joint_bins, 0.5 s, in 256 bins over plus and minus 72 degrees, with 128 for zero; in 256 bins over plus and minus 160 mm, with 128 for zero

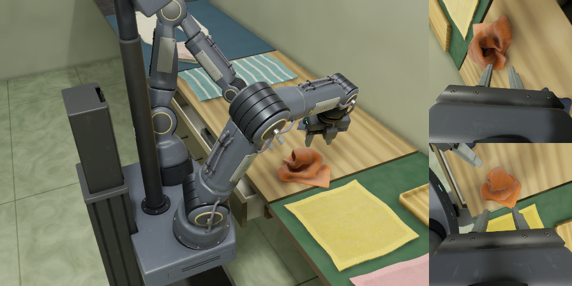R joints 15 13 28 100 -7 63 -60, 435 -139 324, 10 36 -93, 97 -26 0, 50. L joints -7 18 10 133 -30 0 -94, 407 42 208, 44 -48 -76, -53 54 -65, 34. Torso joints 419. Base. Camera -197 -929 1032, 30 75 -59, 92 -39 -4

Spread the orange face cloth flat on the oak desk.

128 128 128 128 128 128 128 116 120 137 116 129 128 117 126 79 128 128 128 128
